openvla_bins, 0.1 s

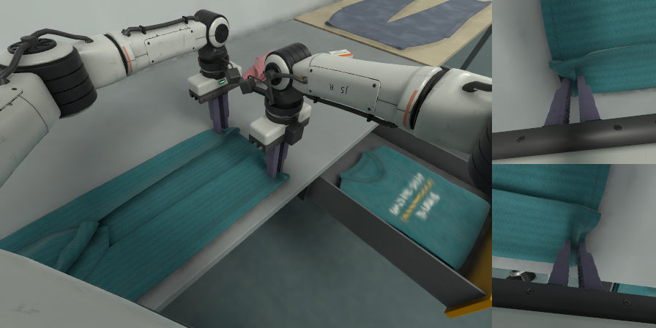R 69 14 582, 0 65 76, 74 -51 44, 13. L -71 -105 687, 1 66 75, -75 51 -43, 13. Base. Head 20 49. Camera 619, 0 -66 -75

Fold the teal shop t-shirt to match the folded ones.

127 128 128 128 127 129 19 127 128 127 129 127 128 21 128 128 128 128 128
